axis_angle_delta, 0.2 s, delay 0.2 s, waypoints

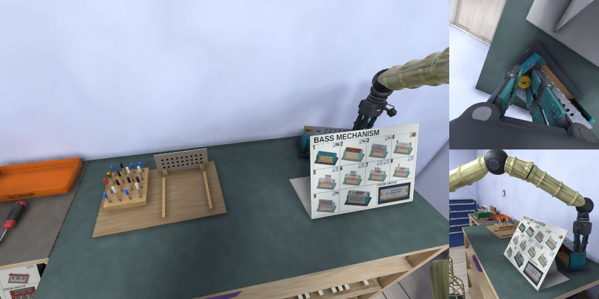R 859 -688 131, 0 0 -100, -30 96 0, 20. Base. Head -5 41. Camera 135 -9 693, 75 -7 -65, -9 -100 0

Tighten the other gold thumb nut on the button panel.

position: 0.1 0.1 0.2; rotation: -0.02 -0.02 1.00 10.7; gripper: 3.0
base: 0.0 0.0 0.0
head: -0.7 -0.1
